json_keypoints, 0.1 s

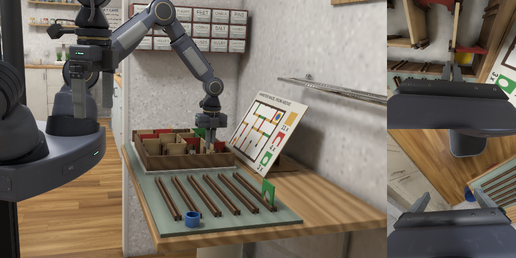R 321 -229 1124, 0 0 -100, 0 100 0, 110. L 446 455 876, 0 0 -100, 88 47 0, 5. Base. Camera 676 -943 1265, -20 95 -22, 98 22 4
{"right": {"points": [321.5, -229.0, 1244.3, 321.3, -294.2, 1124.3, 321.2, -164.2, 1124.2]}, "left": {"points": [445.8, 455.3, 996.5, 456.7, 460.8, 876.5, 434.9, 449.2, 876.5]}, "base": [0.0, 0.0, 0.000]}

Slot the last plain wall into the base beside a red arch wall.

{"right": {"points": [321.4, -229.0, 1244.3, 321.1, -294.1, 1124.3, 321.1, -164.1, 1124.3]}, "left": {"points": [445.2, 455.6, 987.6, 454.1, 460.2, 867.6, 436.5, 450.8, 867.6]}, "base": [-0.3, 0.0, 0.000]}
